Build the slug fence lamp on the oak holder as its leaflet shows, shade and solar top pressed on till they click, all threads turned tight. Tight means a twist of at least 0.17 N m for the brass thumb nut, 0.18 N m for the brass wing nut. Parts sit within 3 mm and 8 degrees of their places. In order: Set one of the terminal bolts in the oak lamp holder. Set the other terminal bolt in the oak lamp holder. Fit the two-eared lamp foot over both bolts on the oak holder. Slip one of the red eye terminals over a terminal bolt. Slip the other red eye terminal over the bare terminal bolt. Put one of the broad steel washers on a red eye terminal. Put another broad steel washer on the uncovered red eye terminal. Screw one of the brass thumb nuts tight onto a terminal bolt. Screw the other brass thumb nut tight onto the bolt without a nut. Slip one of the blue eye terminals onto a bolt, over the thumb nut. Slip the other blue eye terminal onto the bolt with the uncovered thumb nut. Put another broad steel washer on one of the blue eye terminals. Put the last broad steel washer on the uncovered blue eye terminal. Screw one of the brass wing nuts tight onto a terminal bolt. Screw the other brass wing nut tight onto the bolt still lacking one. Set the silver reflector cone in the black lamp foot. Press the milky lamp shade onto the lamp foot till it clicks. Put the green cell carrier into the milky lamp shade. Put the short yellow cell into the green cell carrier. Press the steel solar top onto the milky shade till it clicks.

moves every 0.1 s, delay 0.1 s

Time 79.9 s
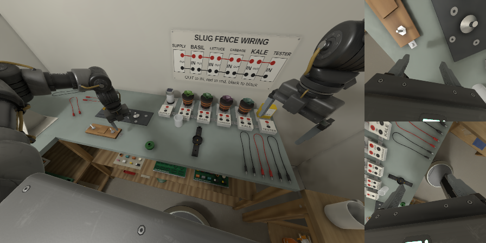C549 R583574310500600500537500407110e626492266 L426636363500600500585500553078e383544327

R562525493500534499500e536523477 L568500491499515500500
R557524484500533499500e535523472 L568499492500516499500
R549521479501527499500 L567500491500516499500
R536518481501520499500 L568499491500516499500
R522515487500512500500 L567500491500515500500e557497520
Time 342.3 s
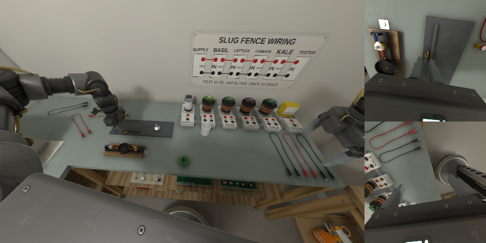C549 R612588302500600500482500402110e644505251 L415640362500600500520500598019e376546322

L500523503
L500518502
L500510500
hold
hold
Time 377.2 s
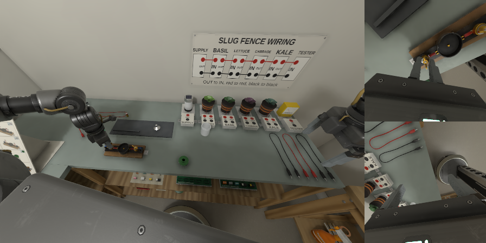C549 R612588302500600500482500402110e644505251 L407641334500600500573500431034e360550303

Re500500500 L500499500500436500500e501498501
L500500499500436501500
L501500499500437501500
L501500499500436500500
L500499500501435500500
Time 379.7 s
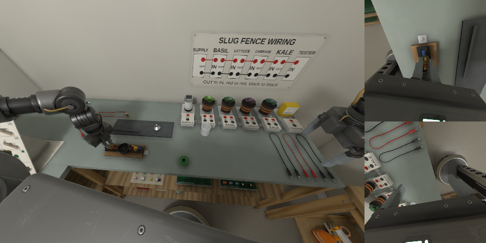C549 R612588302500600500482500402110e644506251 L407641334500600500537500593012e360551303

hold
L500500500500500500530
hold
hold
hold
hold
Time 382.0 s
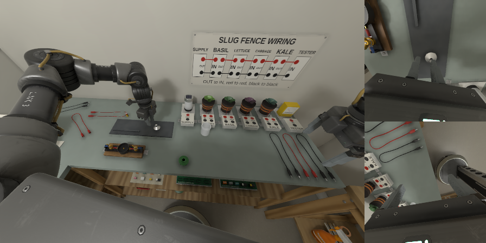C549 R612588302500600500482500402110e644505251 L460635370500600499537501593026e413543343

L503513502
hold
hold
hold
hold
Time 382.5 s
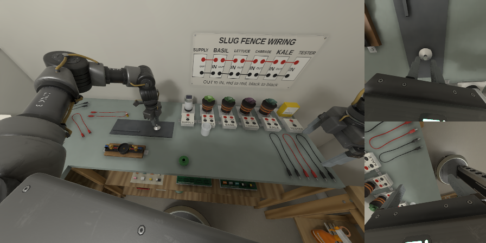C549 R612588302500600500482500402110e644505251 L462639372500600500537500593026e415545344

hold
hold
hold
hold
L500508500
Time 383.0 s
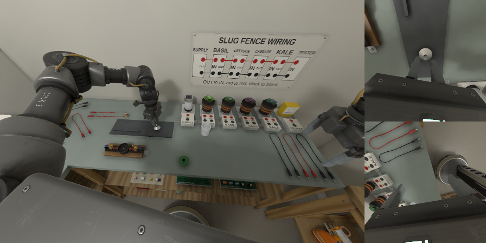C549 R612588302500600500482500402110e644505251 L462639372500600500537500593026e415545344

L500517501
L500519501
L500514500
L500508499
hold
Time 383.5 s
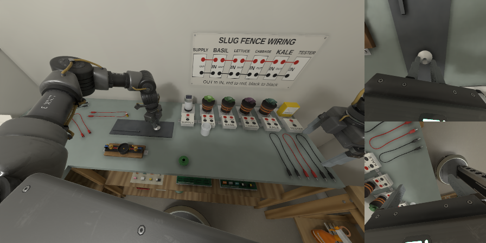C549 R612588302500600500482500402110e644505251 L462646372500600499537501593026e416550344

hold
L500499500501500500474
hold
hold
hold
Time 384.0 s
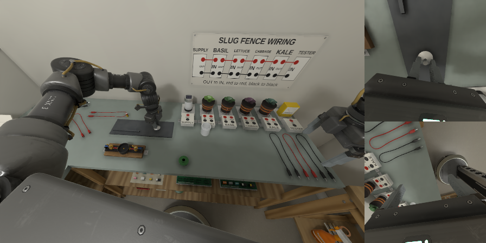C549 R612588302500600500482500402110e644505251 L462646372500600500537500593011e415550344

hold
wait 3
L499497500
L499493499
L498486497
L495479494
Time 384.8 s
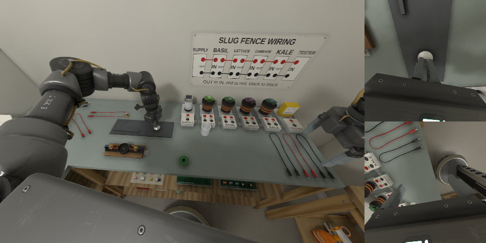C549 R612588302500600500482500402110e644505251 L462644372500600501537500593011e414548344

L489472487499502500500
L483468480499503500500e477472490
L476470471499505500500e469468485
L471475464500507500500e463475481
L466483458500508500500e457487477
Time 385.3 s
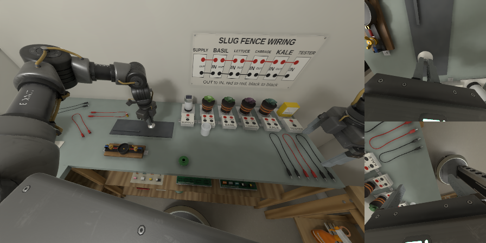C549 R612588302500600500482500402110e644506251 L454630362500600500542500591011e401536338

L463490455499508500500e457495475
L461497454499508500500e455501472
L463502456499508500500e459505472
L467508459499508500500
L472511465499507501500
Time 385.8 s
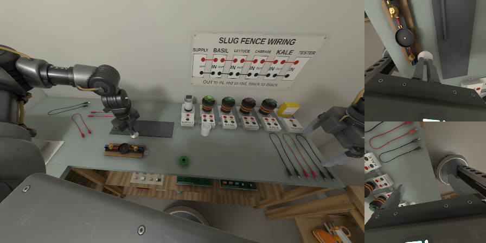C549 R612588302500600500482500402110e644505251 L436627340501600500554499584011e380537324

L479513474500505501500
L486513483500503500500
L493511491
L497507496
L499503499
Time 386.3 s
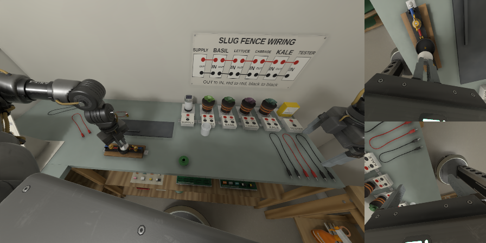C549 R612588302500600500482500402110e644505251 L428633330501600500559500580011e373542319

hold
hold
L500500500
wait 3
L499501501
L497502502
L496502502
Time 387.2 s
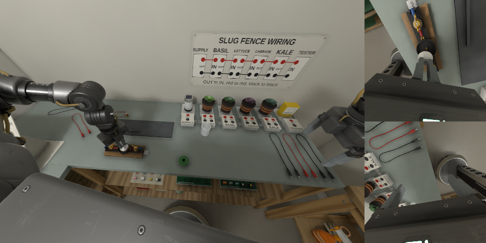C549 R612588302500600500482500402110e644505251 L427634330500600500559500580011e372542318

L496502502
L496503503
L495503503
L495503503
L496503503
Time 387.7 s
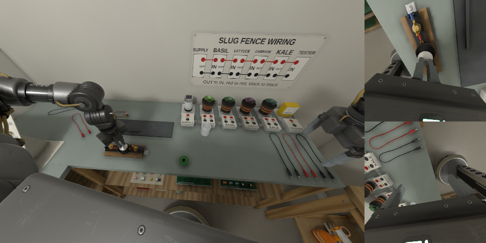C549 R612588302500600500482500402110e644505251 L425635332501600500559500581011e371543317

L497503502500500501500
L498504501
L499505501
L500506500
L500506500
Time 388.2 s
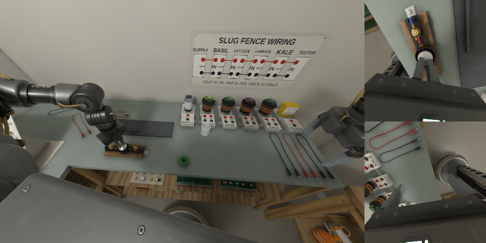C549 R612588302500600500482500402110e644505251 L424637333500600500559500581011e371544317

L500506499
L500506500
L500506500
L500504500
hold
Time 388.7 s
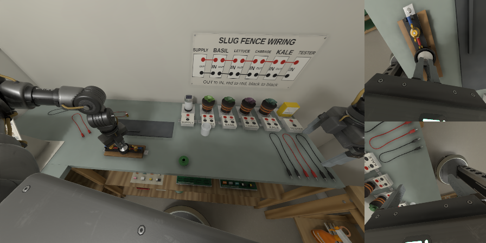C549 R612588302500600500482500402110e644505251 L424640332500600500559500580011e372546318

hold
L500501500500500500512
hold
hold
hold
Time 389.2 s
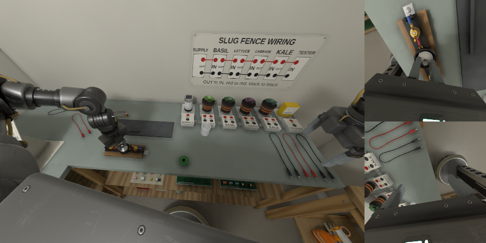C549 R612588302500600500482500402110e644505251 L424641332500600500559500580023e372546318

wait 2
L500489500
L502478500500501500540e499485498
L515469504500503500540
L531467508500506500540
L549476514500508500540
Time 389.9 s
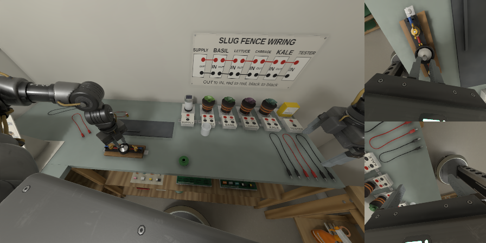C549 R612588302500600500482500402110e645506252 L428632334500600500562500579031e376539321

L560488517499510500532
L564497518499511500500e561489540
L565499518500511500500e563490535
L564500517500511500500
L565499517500511499500
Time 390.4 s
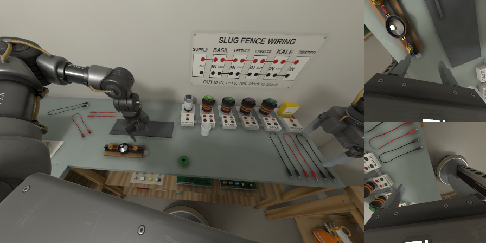C549 R612588302500600500482500402110e644505251 L458627342499600500575501567070e406533339

L564500518500511499500
L564500518501512500500
L564500518501512500500
L565499518500511499500e564498505
L564500518500511499500
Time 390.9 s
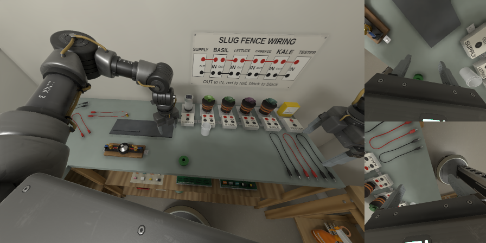C549 R612588302500600500482500402110e644505251 L491627351500600500587501550070e439533346

L563500518501511500500
L563500517501511500500
L563499518501511499500
L560500518501511499500
L554501516501510500500
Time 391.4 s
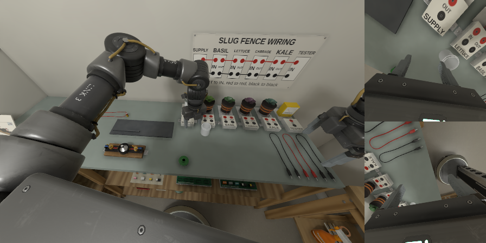C549 R612588302500600500482500402110e644505251 L523627360500600500595500532070e472536341

L539504511501507500500
L523506508501504500500
L509505505
hold
L499500501500500499500
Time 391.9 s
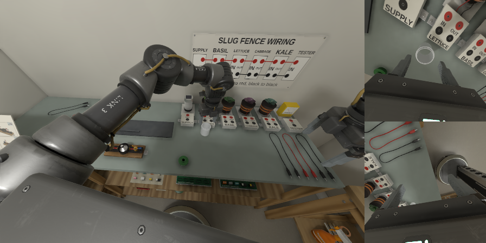C549 R612588302500600500482500402110e644505251 L538629364499600500597501524070e487540335

hold
hold
hold
hold
hold
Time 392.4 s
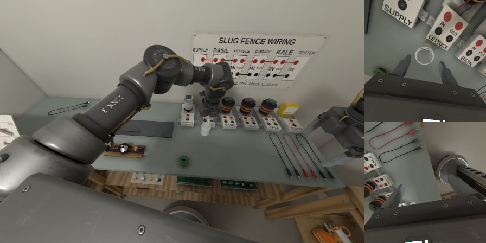C549 R612588302500600500482500402110e644506251 L538629364500600500597500524070e486540335

L499510499
L499519498
L499521499
L500515500
L500508500
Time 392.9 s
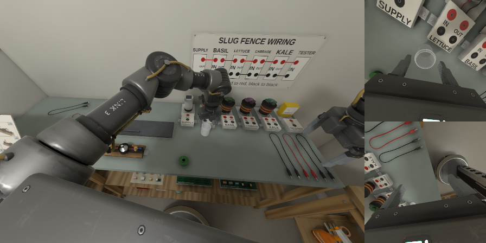C549 R612588302500600500482500402110e644505251 L537636364500600500597500524070e487545335

hold
hold
L500500500500500500495
L500500500
L500500500500500500495
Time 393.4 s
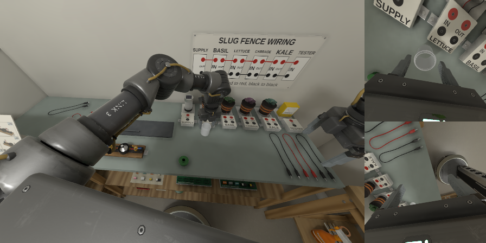C549 R612588302500600500482500402110e644506251 L538637364500600500597500524066e487545335

L500500500500500500495
hold
L500500499500500500495
hold
L499500500500500500495
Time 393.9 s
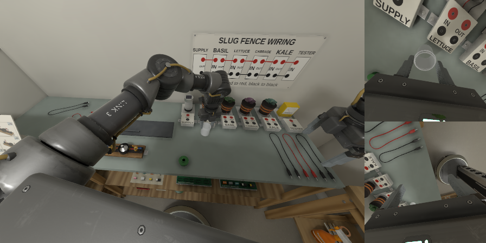C549 R612588302500600500482500402110e644506251 L538637364500600500597500524056e487545335

hold
L500499500500500500495
L500499500
L500500500500500500495
L500500500500500500504
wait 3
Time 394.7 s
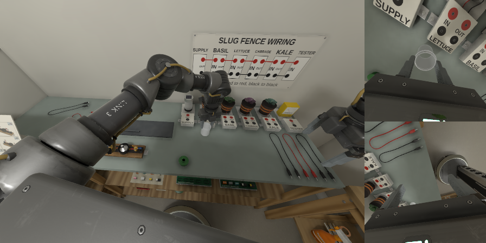C549 R612588302500600500482500402110e644506251 L538637364500600500597500524051e487545335

L499497500
L498492500
L494484499
L489477496500498500500
L479471494500496500500e473473510
L468468491500493500500e460470513
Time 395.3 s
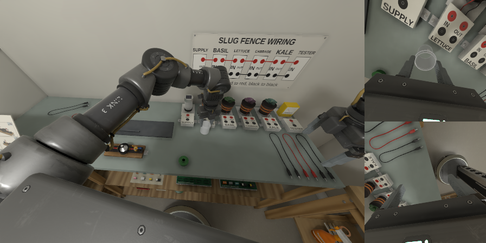C549 R612588302500600500482500402110e644505251 L534630363500600500597500525051e480538338

L457471488500491500500e450472514
L448475485499489500500e444473512
L442483483499488501500e440476509
L437489482499488501500e437483507
L436494482499488500500e437491504
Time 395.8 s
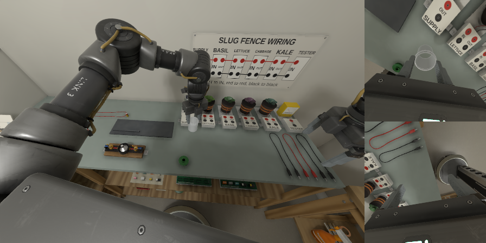C549 R612588302500600500482500402110e644505251 L511618356500600501591500542051e452525343

L435497482499487500500
L435499482499487501500
L435501481499487501500
L436501482499488501500
L436500482500488500500e438501484
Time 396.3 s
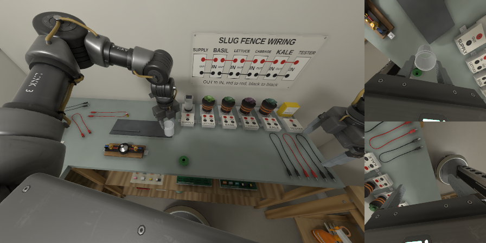C549 R612588302500600500482500402110e644505251 L479616347500600500580500560051e419525341

L436500482500487500500e438501479
L436500481499487500500e438504474
L437501481499487501500e439508471
L438501482500488501500e441509466
L443503484500489501500e447511465
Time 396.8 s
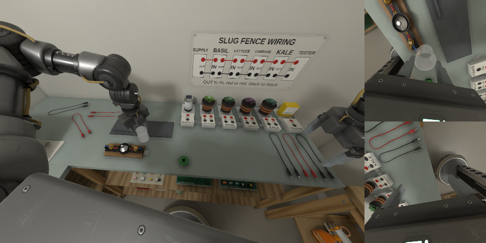C549 R612588302500600500482500402110e644506251 L446617338500600500564500577051e387528328

L451506486499490500500e455513466
L462508489499492500500
L472508492500495501500
L484507496500497501500
L493506498
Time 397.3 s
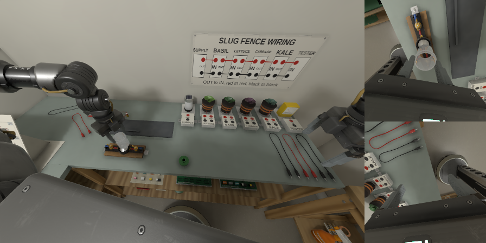C549 R612588302500600500482500402110e645506251 L426620332500600500553500585051e371534315

L498503499
hold
hold
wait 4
L500501500
L499503501
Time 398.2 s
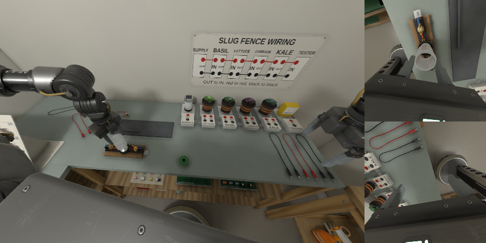C549 R612588302500600500482500402110e644506251 L425621332500600500552501585051e370534314

L499505501
L499506501
L499506500501500500500
L499505500
L499505500
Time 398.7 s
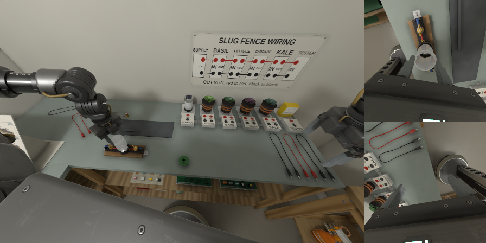C549 R612588302500600500482500402110e644506251 L424624332500600500552500585051e370536315

L499505500
L500506500
L500506500
L500506500
L500505500
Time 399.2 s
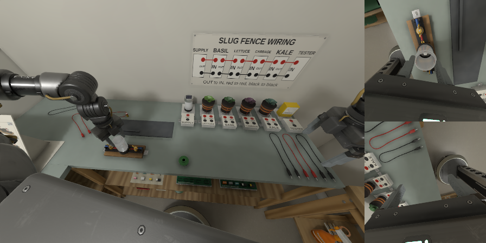C549 R612588302500600500482500402110e644506251 L424627332500600500552500585051e370538315

L500505500
L500506500
L500506500
L500506500
L500505500
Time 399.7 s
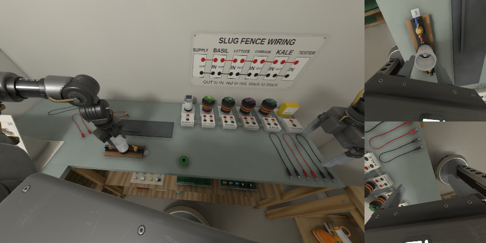C549 R612588302500600500482500402110e644506251 L424630332500600500552500585051e371539316

L500505500
L500508500
L500510500
L499512500
L500513500
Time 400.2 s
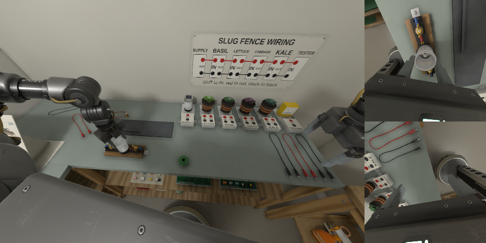C548 R612588302500600500482500402110e644506252 L424630333499600501552500585051e371540317

L499501501
hold
L500501501
hold
hold
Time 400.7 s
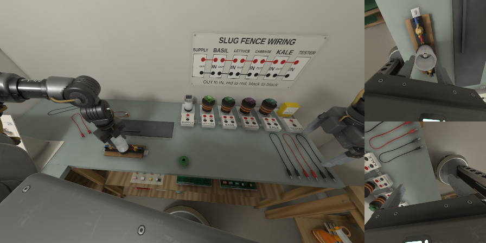C549 R612588302500600500482500402110e644505251 L424630332500600500552500585051e371540316

hold
L500501501500500500515
hold
hold
hold
